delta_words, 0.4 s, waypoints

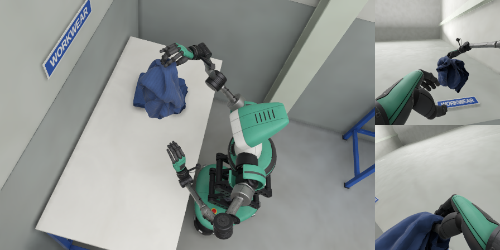R 34 1001 906, -78 31 -54, -26 -95 -18, 6, tips 15 32 125, 20 53 126, 1 51 127, -13 49 123, -28 89 109. L 94 1436 752, -61 -26 74, -15 96 22, 50, tips 15 -14 125, 21 -79 125, 4 -79 125, -12 -80 122, -28 -82 110. Base. Camera 2623, 10 85 52, 99 -12 0

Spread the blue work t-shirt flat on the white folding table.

R right 0 tipaway 0 close 6t504534485i499478490m503489494r501498499l500500500 L left 6 up 6 away 6 tipaway 2 tipleft 2 close 4t500497500i500503500m500503500r500503500l500501500
